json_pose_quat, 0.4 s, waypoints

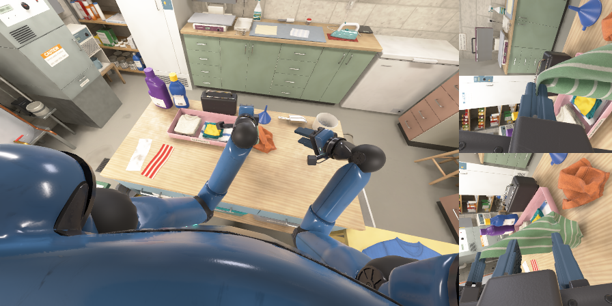R 520 -179 381, 67 52 -53, -20 -56 -80, 41. L 579 50 412, 91 9 -41, -40 -6 -91, 2. Base. Camera 97 14 851, 52 11 -85, 21 -98 0
{"right": {"position": [0.520, -0.179, 0.381], "rotation": [0.396, -0.838, 0.250, -0.280], "gripper": 0.041}, "left": {"position": [0.579, 0.050, 0.412], "rotation": [0.400, -0.627, 0.558, -0.368], "gripper": 0.002}, "base": [0.000, 0.000, 0.000]}

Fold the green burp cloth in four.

{"right": {"position": [0.510, -0.176, 0.376], "rotation": [0.367, -0.846, 0.180, -0.342]}, "left": {"position": [0.583, 0.050, 0.425], "rotation": [0.415, -0.643, 0.536, -0.357], "gripper": 0.000}}
